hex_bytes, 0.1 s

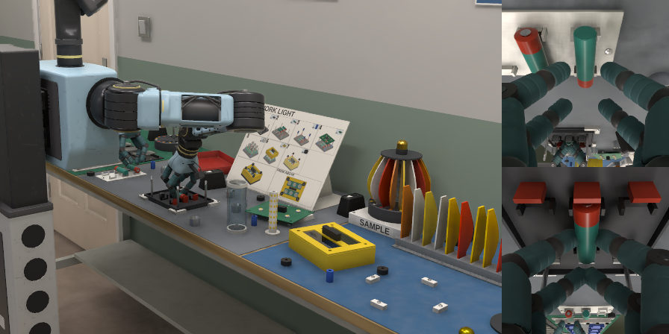R -209 570 1848, -28 91 32, -76 0 -65, 10, tips 19 -12 130, 19 14 130, -19 4 128, -19 -5 128. L -378 554 2115, 27 91 -33, 77 0 64, 23, tips 19 20 131, 19 -20 131, -19 -20 131, -19 20 131. Base. Camera 604, 1 26 97, 100 -2 0

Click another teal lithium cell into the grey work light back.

800800800800800800FFF800800800800800800800800800800800800808801814800800800C9E800800800800800800800800800800800800800800800
